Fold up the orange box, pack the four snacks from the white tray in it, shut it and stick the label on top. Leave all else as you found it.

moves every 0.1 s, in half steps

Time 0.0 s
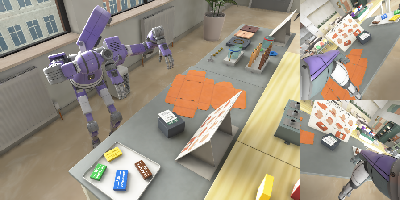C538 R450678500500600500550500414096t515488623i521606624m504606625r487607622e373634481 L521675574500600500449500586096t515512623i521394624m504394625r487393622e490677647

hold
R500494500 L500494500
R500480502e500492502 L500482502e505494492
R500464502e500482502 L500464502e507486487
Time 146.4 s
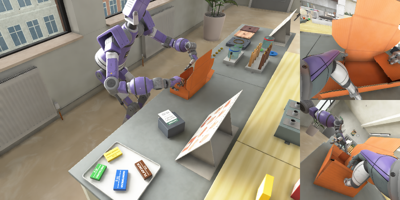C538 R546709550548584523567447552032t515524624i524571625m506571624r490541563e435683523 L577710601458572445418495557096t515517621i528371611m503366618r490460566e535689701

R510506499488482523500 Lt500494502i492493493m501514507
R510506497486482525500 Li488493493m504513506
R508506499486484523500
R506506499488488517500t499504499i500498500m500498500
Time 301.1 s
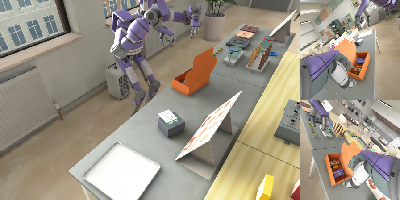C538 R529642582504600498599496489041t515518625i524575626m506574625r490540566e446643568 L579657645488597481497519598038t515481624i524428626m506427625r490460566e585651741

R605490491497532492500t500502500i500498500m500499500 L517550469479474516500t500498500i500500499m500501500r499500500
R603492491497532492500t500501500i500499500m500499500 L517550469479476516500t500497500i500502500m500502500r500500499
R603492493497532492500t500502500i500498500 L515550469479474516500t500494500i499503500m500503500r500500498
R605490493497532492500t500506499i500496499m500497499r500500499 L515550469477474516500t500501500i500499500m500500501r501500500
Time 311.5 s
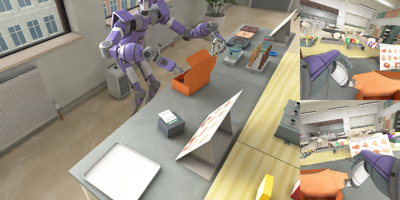C538 R541668538565571526551485415036t515521624i524572625m506572625r490540566e426643570 L619669607464570438418508556036t515479624i524428625m506428625r490460566e580675706

R519510472516496501500
R509506487508498501500
hold
hold
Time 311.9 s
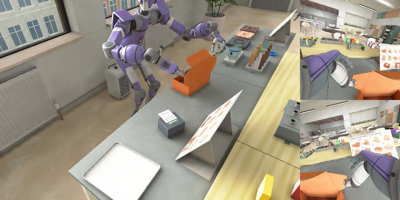C538 R543669534564570533553492415036t515521624i524572625m506572625r490540566e431643569 L619669607464570438418508556036t515479624i524428625m506428625r490460566e580675706

hold
hold
R508508501502500502500 L499508490502500502500
R518516504504500502500 L498516482504500504500
R526526506506500503500 L492524473504498504500
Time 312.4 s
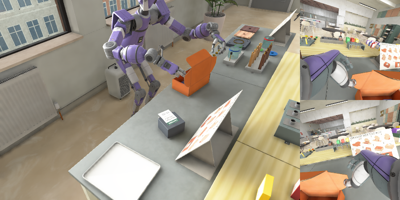C538 R545670535563570534553494415036t515521624i524572625m506572625r490540566e433644569 L619671606463570439418506557036t515479624i524428625m506428625r490460566e580675704

R531532511504500504500 L489530467504498502500
R531532513 L487532469
R527530514 L484528473
R521524512 L488524481
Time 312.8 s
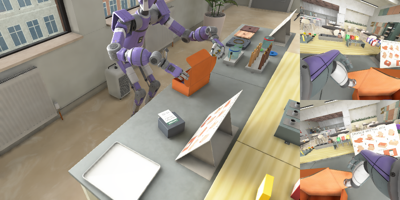C538 R551676537562570535553496415036t515521624i524572625m506572625r490540566e439647569 L617677600462570440417504556036t515479624i524428625m506428625r490460566e578677700

R513516507 L491516487
R506508505 L495508493
hold
hold
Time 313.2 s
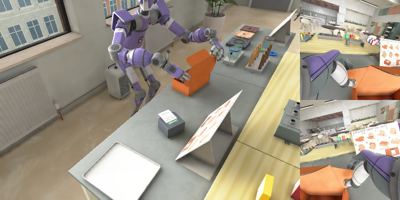C538 R553679538562570535553496415036t515521624i524572625m506572625r490540566e440648569 L615680597463570440417504556036t515479624i524428625m506428625r490460566e576678699

hold
Rt500504500i500495500m501496500 Lt500495500i500505500m500504500
hold
Rt500504500i500495500m500496500 Li500505500m500504500
Rt500503500i500494500m500496500 Lt500495500i500505500m500504500
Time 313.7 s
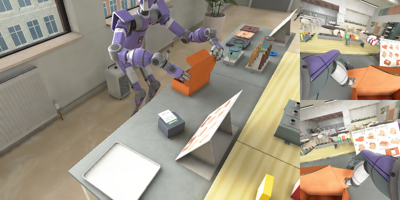C538 R553679538562570535553496415027t515525624i524567626m506568625r490540566e440648569 L615679597463570440417504556027t515474624i524433625m506432625r490460566e577678699

Rt500503500i500495500m500496500 Li500505500m500504500
Rt500503500i500494500m500496500 Lt500495500i500505500m500504500
Rt500503500i500494500m500496500 Lt500496500i500505500m500505500
Rt500503500i500494500m500496500 Lt500496500i500505500m500504500
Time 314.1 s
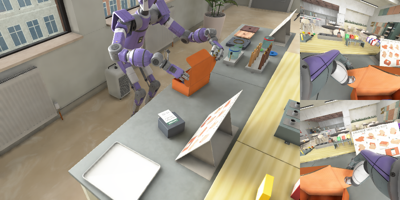C538 R553679538562570535553496415018t516529624i524560626m506563625r490540566e440648569 L615679597463570440417504556016t515469624i524440625m506437625r490460566e577678699

Rt499504500i500494499m500496500 Lt500495500i500505500m500505500
Ri500494499m500496500 Lt500495500i500505500m500505500
Rt500504500i500495500m500495500 Lt500495500i500505500m500505500
Rt500504500i500496500m500495500 Lt500495500i500506500m500505500
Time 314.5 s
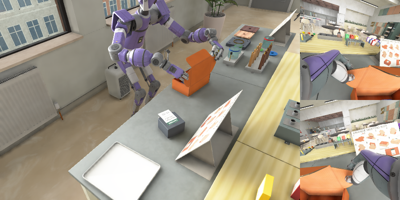C538 R553679538562570535553496415008t515533624i524553626m506558625r490540566e440648569 L615679597463570440417504556004t515463625i524445626m506443625r490460566e577678699

Rt500504500i500496500m500495500 Lt500495500i500505500m500505500
Rt500504500m500495500 Lt500495500m500505500
Rt500504500i500499500m500495500 Lt501495498i499503499m500502499
Rt500504500 Lt502486495i498507497m500505497r500500498
